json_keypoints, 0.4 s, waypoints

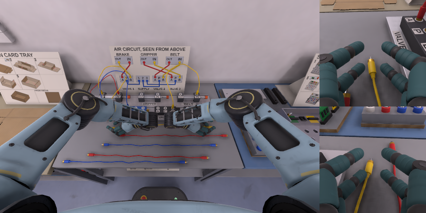R 442 -259 40, 6 -94 -35, -100 -7 0, 23, tips 19 -20 131, 19 20 131, -19 19 131, -19 -17 131. L 444 248 40, 7 94 -35, 100 -7 0, 23, tips 19 20 131, 19 -19 131, -19 -20 131, -19 20 131. Base. Head 0 53. Camera 129 0 625, 60 0 -80, 0 -100 0
{"right": {"points": [434.3, -146.7, 81.9, 463.4, -257.5, 40.2, 420.4, -260.4, 40.2], "thumb": [18.6, -19.7, 130.8], "index": [18.6, 19.7, 131.0], "middle": [-18.6, 19.4, 131.1], "ring": [-18.6, -17.2, 130.8]}, "left": {"points": [436.3, 135.6, 81.2, 465.8, 246.3, 39.5, 423.0, 249.5, 39.6], "thumb": [18.6, 19.6, 130.8], "index": [18.6, -19.5, 130.8], "middle": [-18.6, -19.5, 131.1], "ring": [-18.6, 19.5, 130.8]}, "base": [0.0, 0.0, 0.000], "head": [0.001, 0.925]}

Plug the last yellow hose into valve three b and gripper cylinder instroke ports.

{"right": {"points": [438.6, -145.2, 84.2, 464.5, -257.0, 43.1, 421.4, -258.6, 43.0], "thumb": [18.6, -18.9, 131.1], "index": [18.6, 19.1, 130.9], "middle": [-18.6, 19.5, 131.3], "ring": [-18.6, -17.9, 130.7]}, "left": {"points": [440.7, 134.3, 82.4, 467.0, 246.0, 41.4, 424.2, 247.8, 41.4], "thumb": [18.6, 19.2, 131.0], "index": [18.6, -19.3, 130.7], "middle": [-18.6, -20.0, 131.0], "ring": [-18.6, 19.4, 131.0]}, "base": [0.0, 0.2, 0.000], "head": [0.003, 0.923]}
